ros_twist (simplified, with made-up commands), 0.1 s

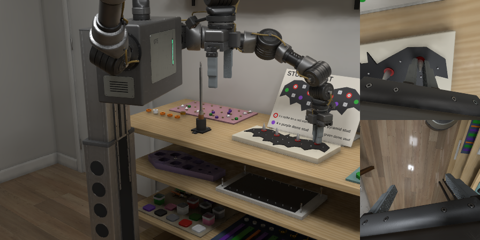R 476 -416 451, 0 0 -100, 0 100 0, 110. L 649 362 48, -1 0 -100, 72 -69 0, 13. Base. Camera 804 -1465 679, -37 88 -29, 92 38 -2

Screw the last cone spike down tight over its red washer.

right_twist: {linear: {x: 0.000, y: 0.000, z: 0.000}, angular: {x: 0.00, y: 0.00, z: 0.00}}
right_gripper: {position: 0.110}
left_twist: {linear: {x: 0.005, y: -0.006, z: 0.000}, angular: {x: 0.00, y: 0.02, z: -1.87}}
left_gripper: {position: 0.000}
cmd_vel: {linear: {x: 0.000, y: 0.000}, angular: {z: 0.00}}
